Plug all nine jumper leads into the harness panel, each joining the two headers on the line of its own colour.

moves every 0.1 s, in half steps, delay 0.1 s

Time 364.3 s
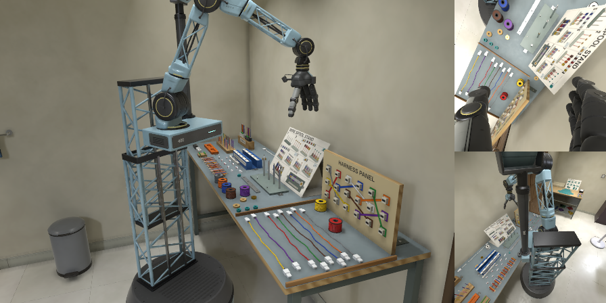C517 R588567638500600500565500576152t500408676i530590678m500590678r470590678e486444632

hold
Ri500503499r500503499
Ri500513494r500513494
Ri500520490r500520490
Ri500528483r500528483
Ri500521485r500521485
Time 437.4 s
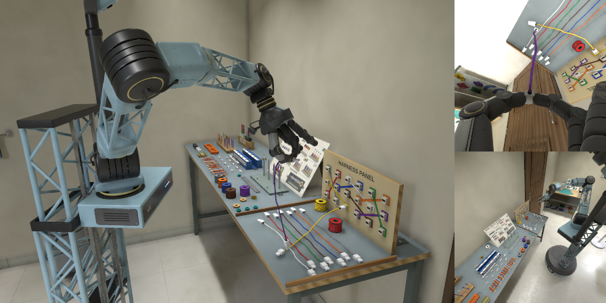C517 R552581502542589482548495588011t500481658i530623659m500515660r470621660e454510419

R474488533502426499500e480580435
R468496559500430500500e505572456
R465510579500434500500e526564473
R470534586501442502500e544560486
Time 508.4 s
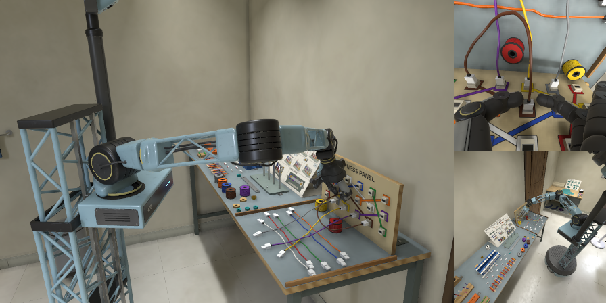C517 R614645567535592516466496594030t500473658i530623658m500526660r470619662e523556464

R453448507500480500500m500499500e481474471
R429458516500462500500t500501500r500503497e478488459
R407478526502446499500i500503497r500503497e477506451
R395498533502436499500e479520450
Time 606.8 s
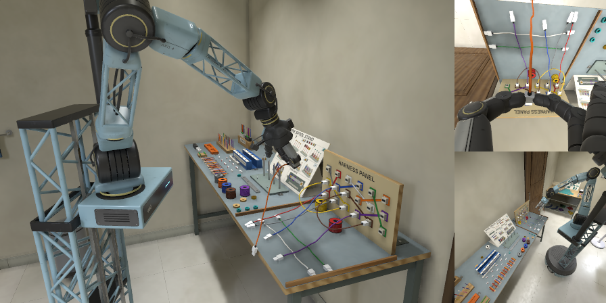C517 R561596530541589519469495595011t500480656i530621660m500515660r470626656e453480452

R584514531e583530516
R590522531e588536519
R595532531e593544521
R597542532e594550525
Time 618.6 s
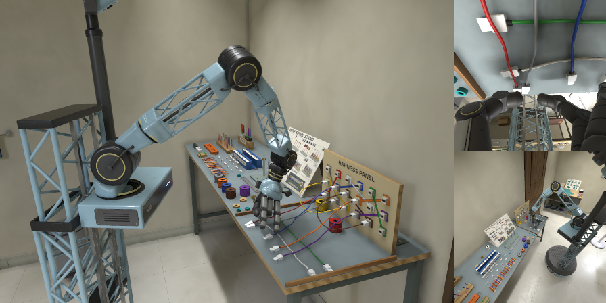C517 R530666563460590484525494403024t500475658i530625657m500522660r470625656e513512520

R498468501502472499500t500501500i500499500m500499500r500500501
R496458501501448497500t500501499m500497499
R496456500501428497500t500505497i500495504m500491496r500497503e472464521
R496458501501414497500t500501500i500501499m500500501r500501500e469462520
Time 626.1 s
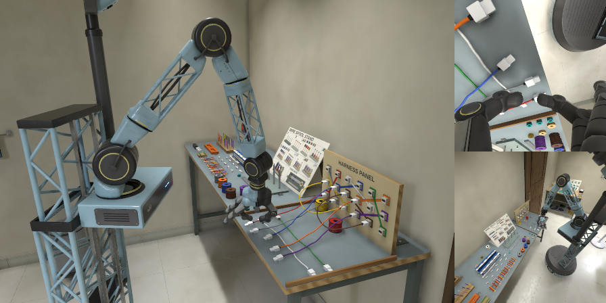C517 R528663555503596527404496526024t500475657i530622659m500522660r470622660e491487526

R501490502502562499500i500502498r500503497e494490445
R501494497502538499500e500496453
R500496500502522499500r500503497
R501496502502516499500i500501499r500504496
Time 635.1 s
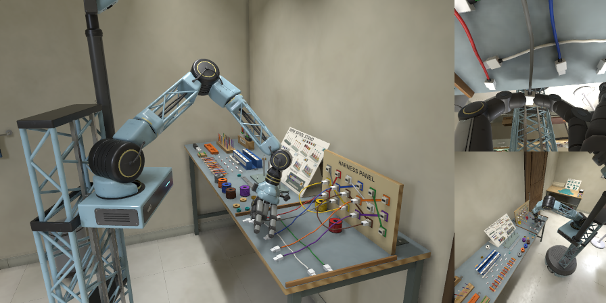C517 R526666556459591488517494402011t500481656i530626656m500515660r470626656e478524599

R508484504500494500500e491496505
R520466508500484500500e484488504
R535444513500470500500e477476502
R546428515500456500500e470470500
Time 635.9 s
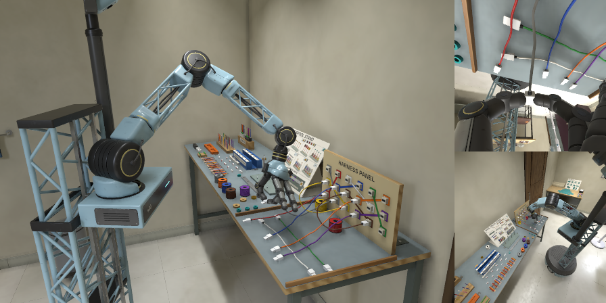C517 R540645561471591470564495423011t500481656i530626656m500515660r470626655e470515600

R553436529500422500500
R552438530498422501500
R554446531497420499500
R554456537499420498500
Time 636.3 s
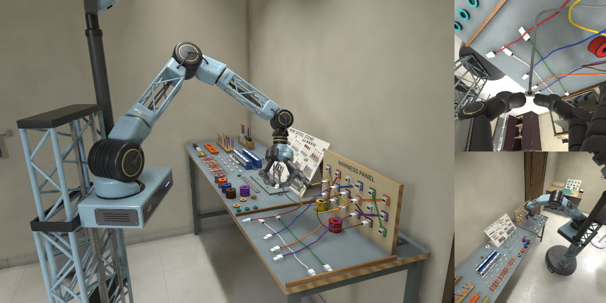C517 R554630568495591458597495478011t500481656i530626656m500515660r470626655e460504597

R556464541500418500500e476464481
R556472541500418500500
R556478543499418498500
R554482542501418497500
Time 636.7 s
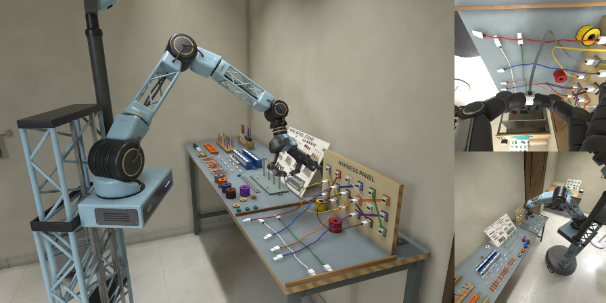C517 R565624576517591461595496530011t500481656i530626656m500515660r470626655e457499593

R554484542502418499500
R551486541502420499500
R547490536503424501500
R542494532503428501500
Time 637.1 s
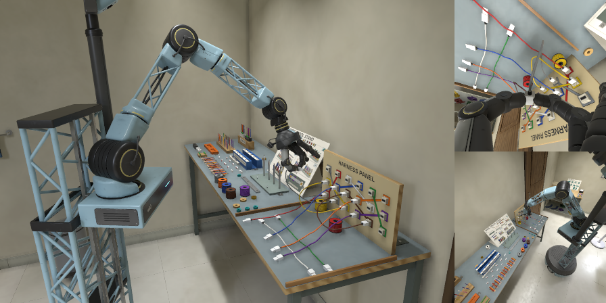C517 R577621585535591477562496579011t500481656i530626656m500515660r470626655e460491583

R537498525503434501500
R530502519501442502500
R527504516501446502500e543490437
R527504516501448502500e542496446
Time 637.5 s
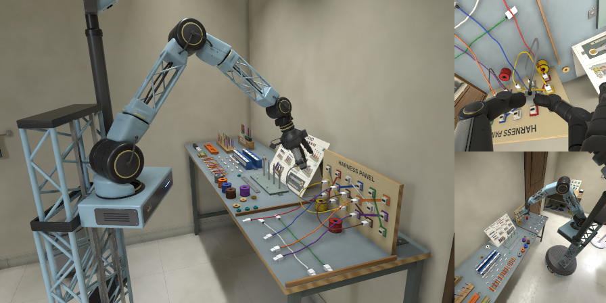C517 R584620591541591494519497598011t500481656i530626656m500515660r470626655e468486568

R530508517501448504500e544504452
R532510516501450504500e548510457
R540518517501454502500e556522460
R554530520501462502500e569538468
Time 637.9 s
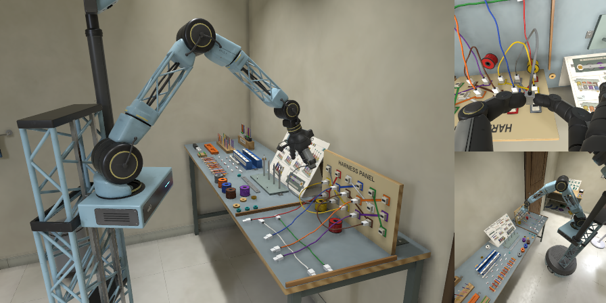C517 R592622596538592510478498597011t500481656i530626656m500515660r470626655e480488557

R559536521501474502500e569546479
R548532514
R526518507
R510508505
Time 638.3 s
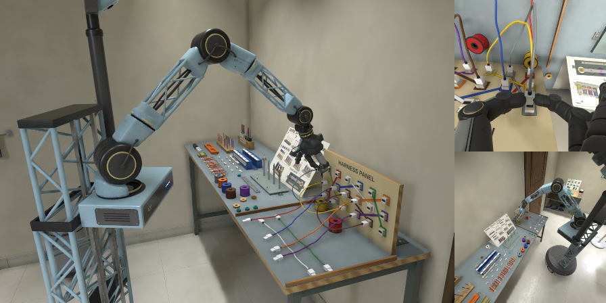C517 R602628599536592514466498594011t500481656i530626656m500515660r470626655e490496555

hold
hold
R499500498
hold
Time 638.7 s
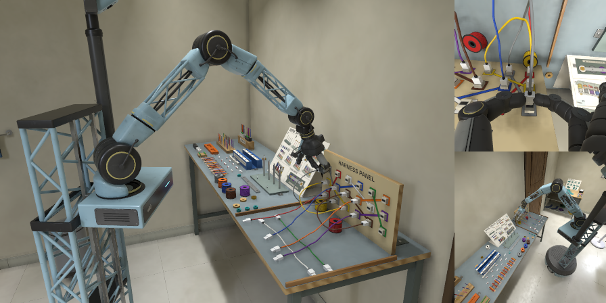C517 R602628599536592515467498594011t500481656i530626656m500515660r470626655e491496555

hold
R503498503
R508496504
R510500505
R511502502
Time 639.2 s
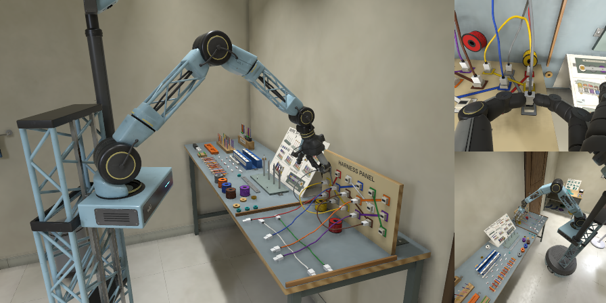C517 R603628600536592515467498594011t500481656i530626656m500515660r470626655e491497555

R510502503
R510502503
R510502503
R509502501500498500500
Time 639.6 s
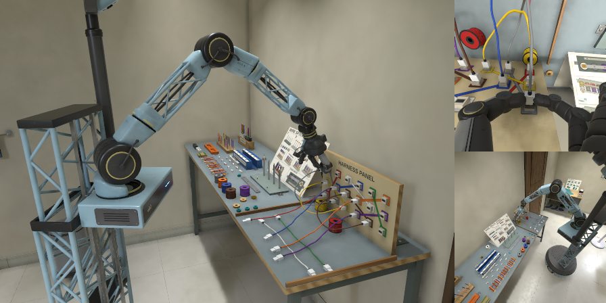C517 R605629601536592515467498594011t500481656i530626656m500515660r470626655e493498556

R511500500500496500500
R513500501502494499500
R515500501
R516500503
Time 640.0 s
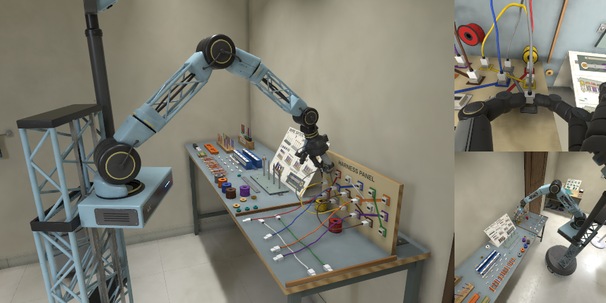C517 R607629601535592516464498593012t500481656i530626656m500516660r470626655e495500554

R513500501
R511500500500500500500
hold
hold
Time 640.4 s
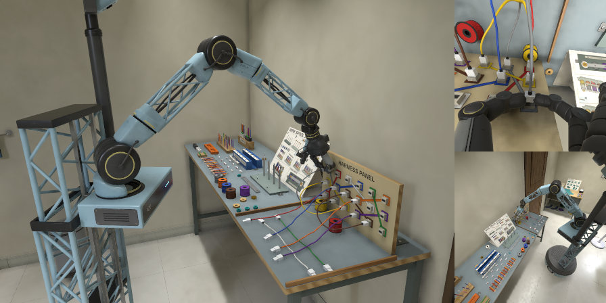C517 R608629601535592516463498593012t500481656i530626656m500516659r470626655e495500555

R507500502t500505498m500490495
R504502500t500500501m500499500
Rt500499500m500500501
R500502500m500500499
R488504496t500499499m500500499
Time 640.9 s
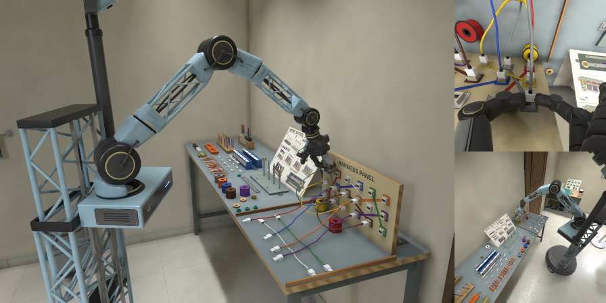C517 R608629602536592516464498593014t500480656i530626656m500518661r470626655e495500554

R478506491500502500500t500498500m500500499
R473506491500504500500t500497500m500502500
R474506493500504500500t500497500m500501499
R484502497t500499500
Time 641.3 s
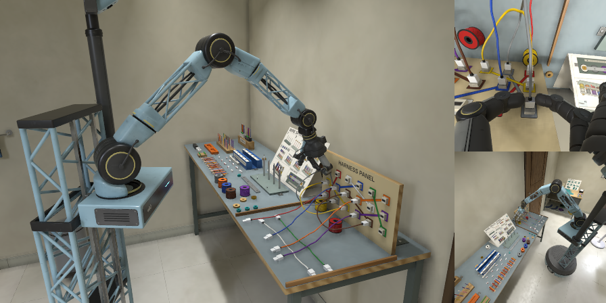C517 R604631600536592516465498594018t500478656i530626656m500519660r470626655e494499554

Rt500500501m500502500r500499501
Ri500499501
Rt500500502
Rt500501502m500499501r500499501
R497498499t500505501m500496500
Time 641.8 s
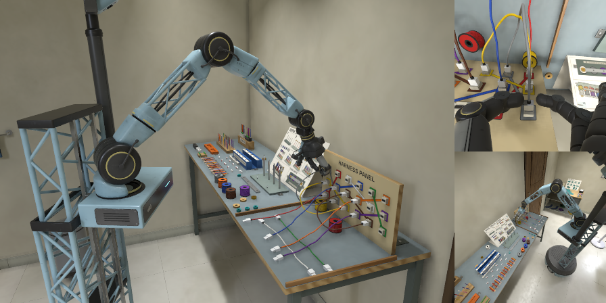C517 R603631600536592515466498594020t500477657i530625656m500521660r470625656e492498555

R497500499m500495500
Rt500505500m500495500
Rm500495500
R502500499t500503500m500495500
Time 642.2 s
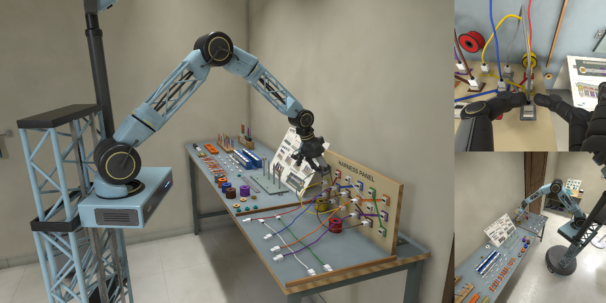C517 R602631600536592515466498594009t500482658i530625657m500515660r470625657e492497555

Rt500503500m500495500
R504498500t500504500m500495500
R505498502t500504500m500495500
R510500505t500504500m500498500
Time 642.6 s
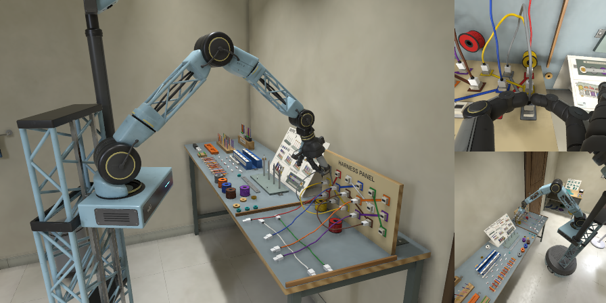C517 R603631600536592515466498594002t500485658i530625657m500510660r470625657e493498555

R515498505t500505497i500499501m500492496r500499501
R519498506t500514490i500494505m500477484r500494505
R522498509t500522483i500493506m500465471r500493506
R525498510t500524482i500492506m500463468r500492506
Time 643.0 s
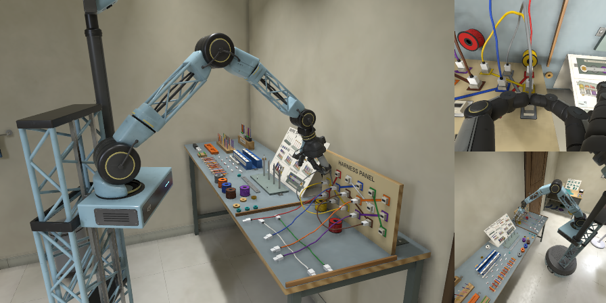C517 R605631601536592515466498594000t500487656i530620660m500509659r470620661e494499555

R524496508i500492506m500464469r500492506
R524492508t500522484i500492506m500464471r500492506
R527494509i500492505r500492505
Ri500492505r500492505
